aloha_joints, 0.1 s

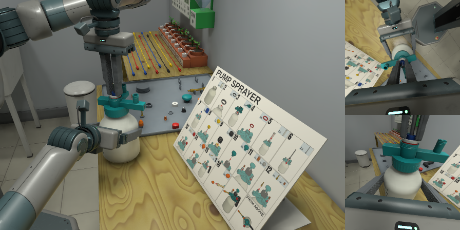R joints 56 23 -77 118 -117 38 -1, 456 188 93, 1 91 -42, 100 -1 0, 117. L joints 104 44 -86 128 107 -95 -11, 456 185 228, 0 0 -100, -100 10 0, 16. Torso joints 630. Base. Camera 836 -485 593, -25 82 -51, 96 29 0
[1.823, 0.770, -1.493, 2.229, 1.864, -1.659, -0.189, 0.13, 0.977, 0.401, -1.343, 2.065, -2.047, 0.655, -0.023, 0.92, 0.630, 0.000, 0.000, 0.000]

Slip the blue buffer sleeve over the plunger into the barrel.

[1.824, 0.762, -1.496, 2.224, 1.866, -1.664, -0.187, 0.22, 0.978, 0.401, -1.343, 2.065, -2.046, 0.655, -0.023, 0.84, 0.630, 0.000, 0.000, 0.000]
